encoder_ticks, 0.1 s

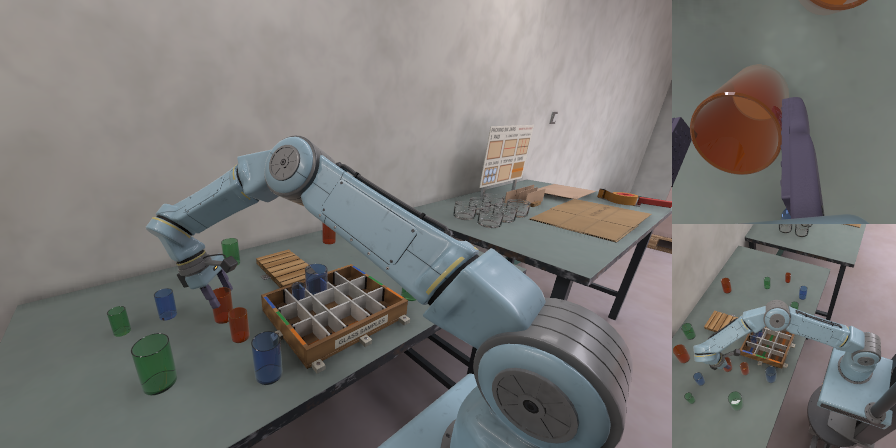R joints -8 64 31 64 -64 96 -37, 627 203 63, -23 -26 -94, -76 65 1, 58. Torso joints 520. Base. Camera -4 315 476, 76 -54 -35, -58 -82 1
1953,2779,2404,2775,1315,3139,1630,58,520,0,0,2048

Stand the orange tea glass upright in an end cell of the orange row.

1954,2779,2404,2775,1316,3139,1630,18,520,0,0,2048
